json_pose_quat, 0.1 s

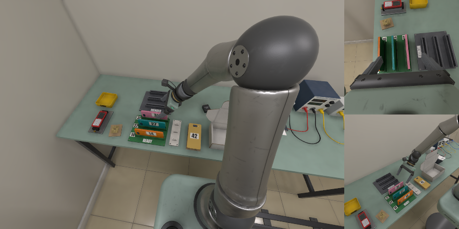R 430 281 164, 0 64 -77, 100 0 0, 109. Camera 5 161 710, 58 9 -81, 15 -99 0
{"arm": {"position": [0.430, 0.281, 0.164], "rotation": [0.240, -0.667, -0.663, -0.241], "gripper": 0.109}}

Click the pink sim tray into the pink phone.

{"done": true}
